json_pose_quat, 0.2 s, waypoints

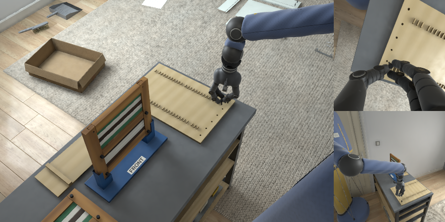R 825 -190 83, 5 2 -100, 64 77 5, 0, tips 0 -10 176, 15 15 179, -15 5 176. Base. Camera -31 377 1189, 61 -22 -76, -37 -93 -2
{"arm": {"position": [0.825, -0.190, 0.083], "rotation": [0.021, 0.340, 0.940, 0.017], "gripper": 0.000, "thumb": [0.000, -0.010, 0.176], "index": [0.015, 0.015, 0.179], "middle": [-0.015, 0.005, 0.176]}, "base": [0.000, 0.000, 0.000]}

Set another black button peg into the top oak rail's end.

{"arm": {"position": [0.811, -0.160, 0.105], "rotation": [0.018, 0.373, 0.925, 0.067], "thumb": [0.000, -0.003, 0.173], "index": [0.015, 0.004, 0.175], "middle": [-0.015, 0.003, 0.175]}}
